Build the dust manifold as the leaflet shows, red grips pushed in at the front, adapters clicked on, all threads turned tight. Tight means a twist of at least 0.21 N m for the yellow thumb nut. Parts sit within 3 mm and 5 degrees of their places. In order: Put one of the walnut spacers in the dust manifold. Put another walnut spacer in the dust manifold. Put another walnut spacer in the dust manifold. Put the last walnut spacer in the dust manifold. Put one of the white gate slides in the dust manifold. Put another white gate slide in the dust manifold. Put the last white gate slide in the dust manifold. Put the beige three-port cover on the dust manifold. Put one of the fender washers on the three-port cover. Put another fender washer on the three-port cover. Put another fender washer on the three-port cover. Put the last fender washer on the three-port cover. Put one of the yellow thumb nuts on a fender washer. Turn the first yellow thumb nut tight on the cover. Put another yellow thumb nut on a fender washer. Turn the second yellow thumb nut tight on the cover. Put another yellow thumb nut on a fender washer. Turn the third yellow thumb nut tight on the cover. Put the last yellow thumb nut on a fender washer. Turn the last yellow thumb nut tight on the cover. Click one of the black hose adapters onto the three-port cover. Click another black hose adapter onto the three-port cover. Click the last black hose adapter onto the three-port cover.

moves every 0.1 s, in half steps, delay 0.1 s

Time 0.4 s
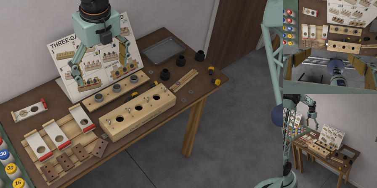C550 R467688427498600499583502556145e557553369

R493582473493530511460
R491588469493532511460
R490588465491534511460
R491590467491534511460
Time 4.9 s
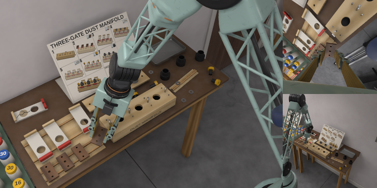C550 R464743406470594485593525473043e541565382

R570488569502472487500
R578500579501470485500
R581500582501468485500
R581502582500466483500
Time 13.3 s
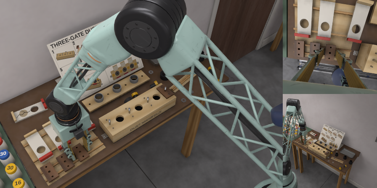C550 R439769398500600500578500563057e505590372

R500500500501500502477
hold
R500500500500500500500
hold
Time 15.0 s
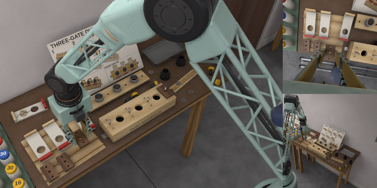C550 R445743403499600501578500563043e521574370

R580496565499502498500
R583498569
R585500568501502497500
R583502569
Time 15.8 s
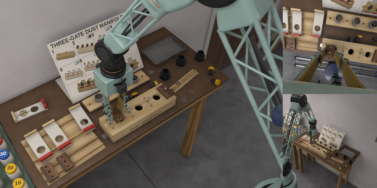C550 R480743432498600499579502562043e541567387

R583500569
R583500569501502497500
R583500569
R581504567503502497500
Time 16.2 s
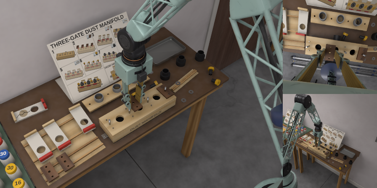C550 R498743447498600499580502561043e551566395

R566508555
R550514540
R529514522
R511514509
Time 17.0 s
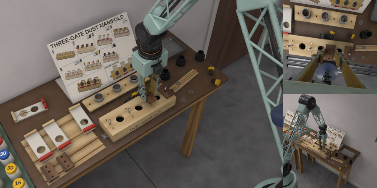C550 R509746456500600500580500560043e555567401

R501504502
R500508500
R498514501
R500524500
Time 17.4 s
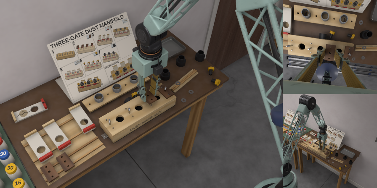C550 R509747456500600500580500560043e555568402

R500532500501500502500
R500534500
R500528500
R500520500
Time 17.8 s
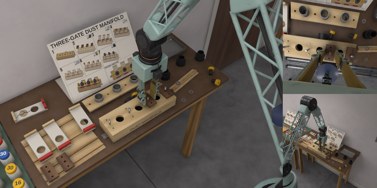C550 R509754456499600501580500560043e552571406

R500512500
R500506500
hold
hold
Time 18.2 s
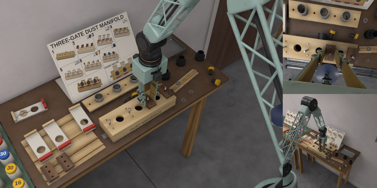C550 R509756456499600501580500560043e551572407

R500502500500500500511
hold
hold
hold
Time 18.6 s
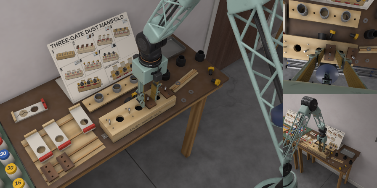C550 R509756456499600501580500560054e551572407

R500492500
R500482500
R500462500
R500436500
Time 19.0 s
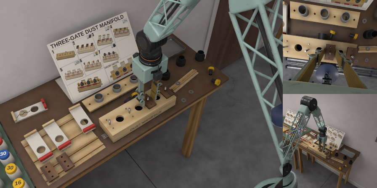C550 R509752456499600501580500560054e553570404

R491424493499500498503
R476430479
R451458464
R432484445
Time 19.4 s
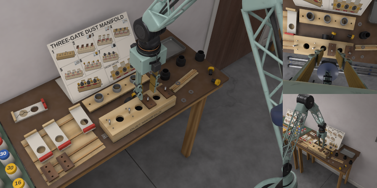C550 R504738452499600501580500560057e556563395

R418504433
R410512430498498501500
R410512430
R412514429
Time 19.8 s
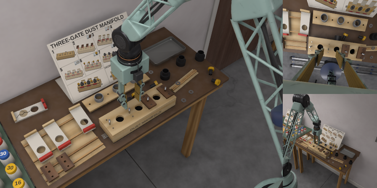C550 R486739438501600501580499561057e545565388

R411514427
R411514427497498503500
R409514428
R411514427
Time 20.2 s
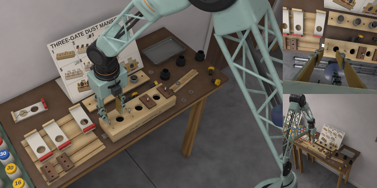C550 R468742422501600501579499561057e533569380

R411514427
R412512429
R412514429497498503500
R409514428
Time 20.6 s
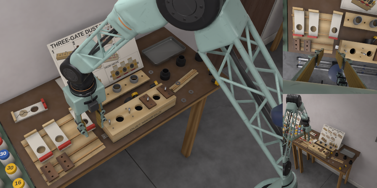C550 R449745407501600501579499561057e522575372

R409514428
R412516429499498504500
R421524438
R438538450
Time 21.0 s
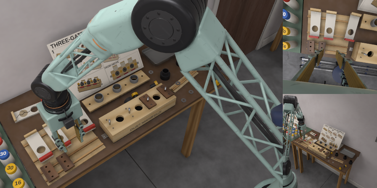C550 R433747394501600501578498562057e513580366

R459546468
R480544486
R495530498
R500514500
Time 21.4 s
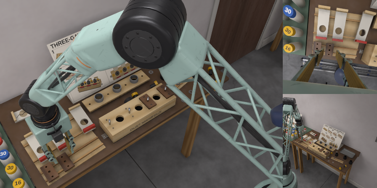C550 R425757388501600501578499562057e504588363

hold
hold
hold
R498512501
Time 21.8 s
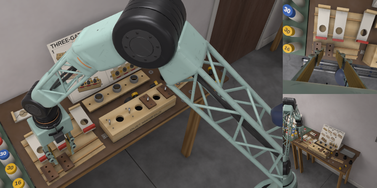C550 R425757388499600500578500562057e504587363

R498526501
R497544499497498499500
R499550498
R500544500500500500500
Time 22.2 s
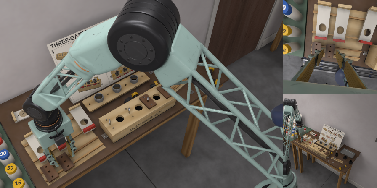C550 R425763388500600499578500563057e501590364

R500526500
R502512499
R500504500
hold
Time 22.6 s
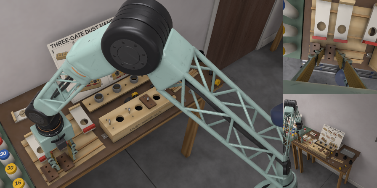C550 R425769388500600500578500563057e498594365

R500498500501500502477
hold
R500500500500500500500
hold
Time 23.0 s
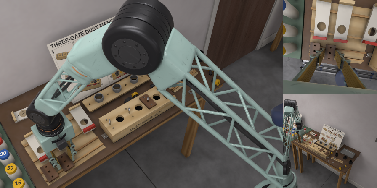C550 R425768388499600500578501563043e498594365

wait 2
R500500500
R500492500
R500480500
R503462501
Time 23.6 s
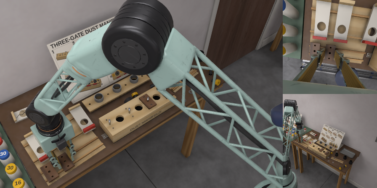C550 R425768388500600500578500563043e499594365

R508452506
R524450519
R540454535
R558462550
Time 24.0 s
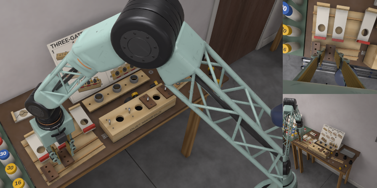C550 R428758390499600500578501563043e507585366

R572466560499502498500
R580470565
R582472567
R581470567
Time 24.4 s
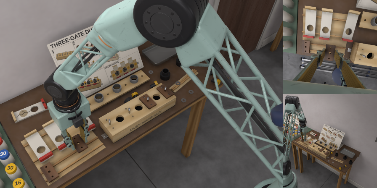C550 R444750403498600499578502562043e519577373

R579472568501502496500
R581470567
R581472567
R581472567
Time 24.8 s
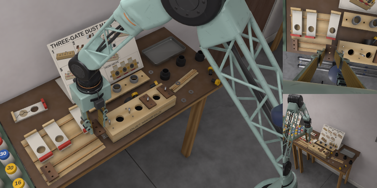C550 R461744418498600499579502562043e531570380

R579472568501502497500
R581470567
R578474566502502495500
R569488559
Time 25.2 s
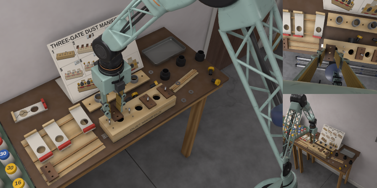C550 R478738432498600499579503561043e544565386

R557508548
R536532530
R518546515
R505542507
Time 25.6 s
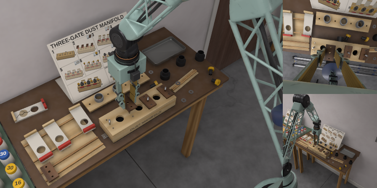C550 R488741441499600499580501560043e545567392

R501524502502500499500
hold
R499504498
hold
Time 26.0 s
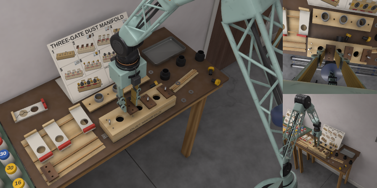C550 R489746441500600500580500560043e544569393

hold
hold
R500502500
R502506499
R502512499503500501500
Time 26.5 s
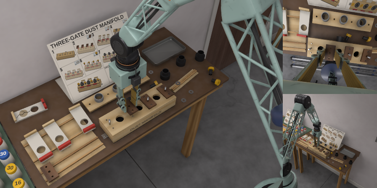C550 R489746441500600500580500560043e543569393

R500522500
R500530500
R498534501
R500532500
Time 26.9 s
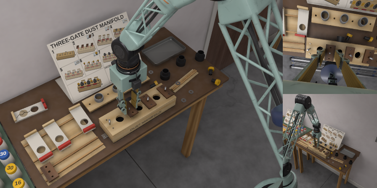C550 R489752441500600501580500560043e541572395

R500524500
R500512500
R500502500
hold
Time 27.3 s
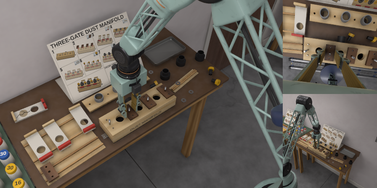C550 R489756441499600501580500560043e539573397

hold
R500502500500500500511
hold
hold
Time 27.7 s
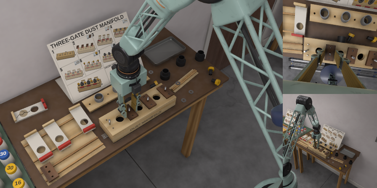C550 R489756441499600501580500560047e539573397

R500502500
R500498500
R500488500
R500474500
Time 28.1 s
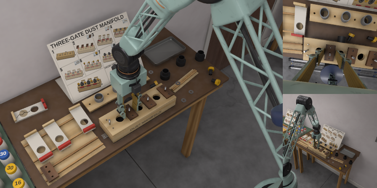C550 R489755441499600501580500560054e540573396

R502450499
R499432496497500499503
R485428488
R466444476
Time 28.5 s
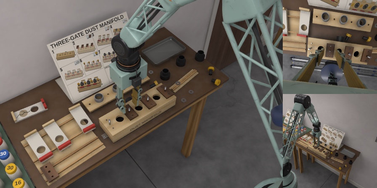C550 R488742440499600500580501560056e545567390

R444476456
R428502440
R418520433
R416522430
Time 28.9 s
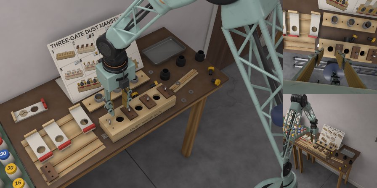C550 R474740429500600501580499560057e538568383

R416524430
R414524430499498503500
R414524430
R414522428
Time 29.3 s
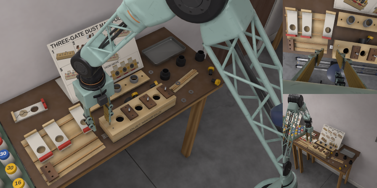C550 R456745414501600501579499561057e525573376

R414524428
R416524430499498503500
R416524430
R414524430
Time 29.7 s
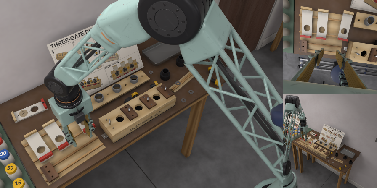C550 R438750399502600501579498561057e513580368

R414526430497498503500
R416524430
R417524431
R425522437
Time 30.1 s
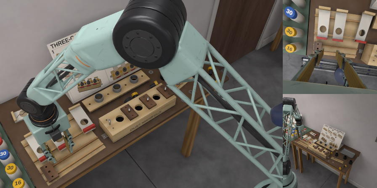C550 R420755384502600501579498562057e501589360

R442516455
R464510470
R483504487
hold
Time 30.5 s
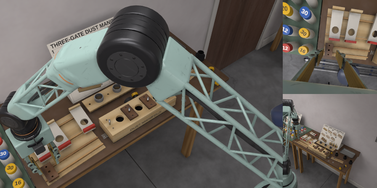C550 R412757377501600501578498562057e496594356

hold
hold
R500512500
R501526497499498503500
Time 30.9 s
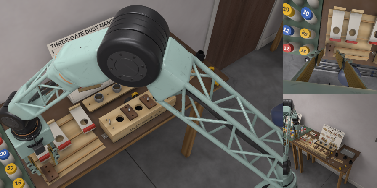C550 R412758377500600500578500562057e496594357

R499544498
R500550500
R500542500
R500526500
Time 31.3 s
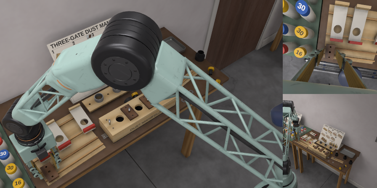C550 R411768377500600499578500563057e492599358

R500508500
R500502500
hold
R500500500500500500477
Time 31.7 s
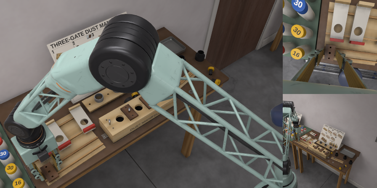C550 R412769377499600500578501563057e492599358

hold
hold
hold
hold
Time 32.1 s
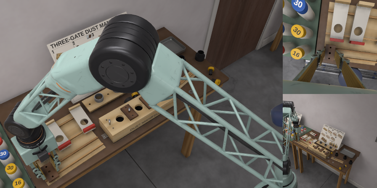C550 R412769377500600500578501563043e492599358

hold
R500498500
R500490500
R500480500
R503464501
R506454504
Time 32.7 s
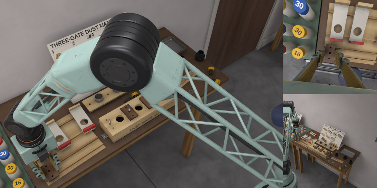C550 R412766377499600500578501563043e494597357

R521452518
R536456532
R557464548499502498500
R570470560
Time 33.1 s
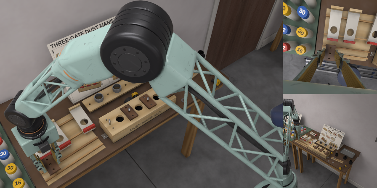C550 R417756381499600500578501563043e502588360

R578476566499502498500
R579476568
R579476568
R579476568
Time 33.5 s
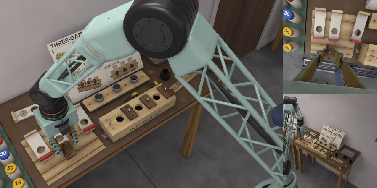C550 R433751396497600499579503562043e514580369

R579476568501502496500
R579474568
R579474568
R578476566503502497500
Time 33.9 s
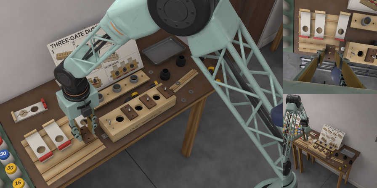C550 R450745410498600499579503561043e525573376

R575482563
R569490559
R550506546
R531518529
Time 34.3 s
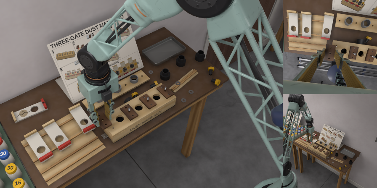C550 R466742423498600499580502560043e534569382

R515524512
R505520502501500497500
R500510500
hold
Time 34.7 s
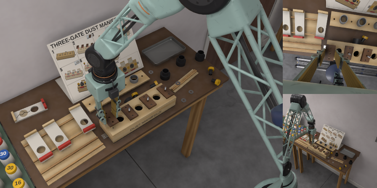C550 R469746426499600500580501560043e533571384

hold
hold
R498502501500502500500
hold
R500508500
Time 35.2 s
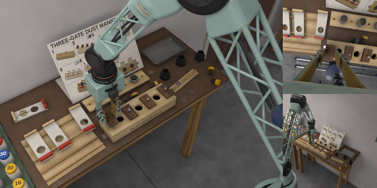C550 R468746426499600500580501560043e532572384

R499516498502500499500
R500526500
R500532500
R500532500
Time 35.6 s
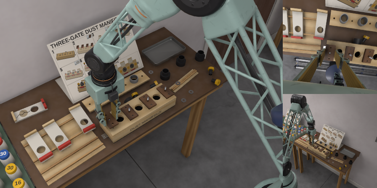C550 R469751426500600500580500560043e530574386

R497528499
R500518500
R500510500
hold
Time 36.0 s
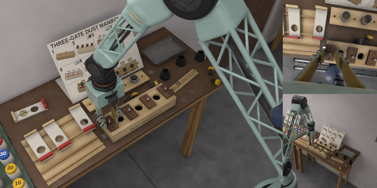C550 R468756426500600500580500560043e527576387

R500502500
hold
hold
R500502500500500500511
hold
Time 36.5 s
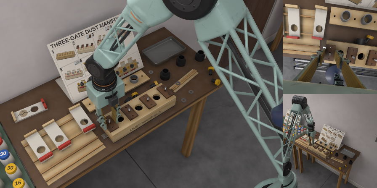C550 R468756426500600500580500560043e527576387

hold
hold
R500496500
R500486500
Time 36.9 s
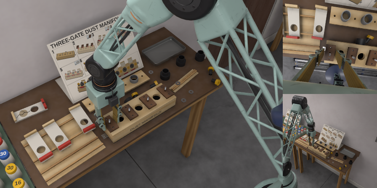C550 R468756426500600500580500560054e527576387

R497468499
R492452501
R475450500500500500515
R452462502
